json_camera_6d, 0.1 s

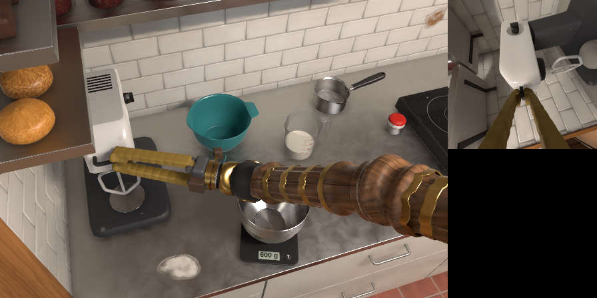R -249 26 949, -97 -15 18, 2 72 70, 9. Camera 1098, 1 -62 -79
{"arm": {"position": [-0.249, 0.026, 0.949], "rotation": [0.236, -0.682, 0.693, 0.022, 0.716, 0.697], "gripper": 0.009}}

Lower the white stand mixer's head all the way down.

{"arm": {"position": [-0.248, 0.044, 0.964], "rotation": [0.236, -0.721, 0.651, 0.013, 0.672, 0.740], "gripper": 0.000}}
